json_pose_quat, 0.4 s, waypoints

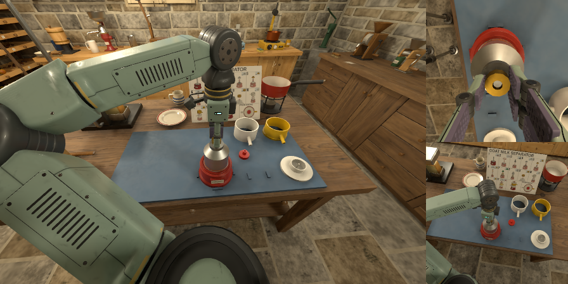R 566 -47 216, 0 0 -100, 100 -6 0, 29. Base. Head -5 45. Camera 237 -7 529, 70 -6 -71, -9 -100 0
{"arm": {"position": [0.566, -0.047, 0.216], "rotation": [0.001, -0.729, -0.684, 0.000], "gripper": 0.029}, "base": [0.000, 0.000, 0.000], "head": [-0.086, 0.785]}

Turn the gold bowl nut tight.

{"arm": {"position": [0.567, -0.047, 0.217], "rotation": [0.001, -0.846, -0.534, -0.001], "gripper": 0.001}}
